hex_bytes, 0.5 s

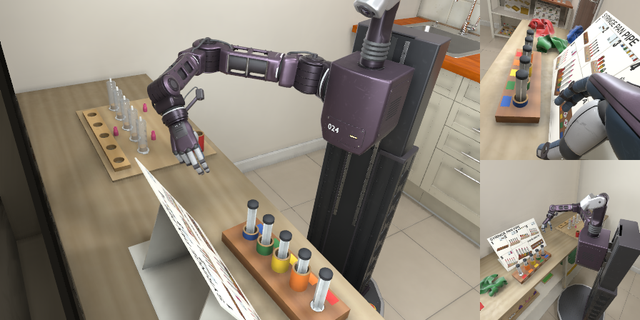R -60 573 823, 43 90 6, 17 -1 -99, 52, tips 12 7 105, 20 72 105, 5 71 105, -8 34 56, -18 33 50. Base. Camera 765, 3 56 83, 100 -6 0

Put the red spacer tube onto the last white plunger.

4F14A28DA7518089585B0800800800800800800800800800800800800800800800800800800
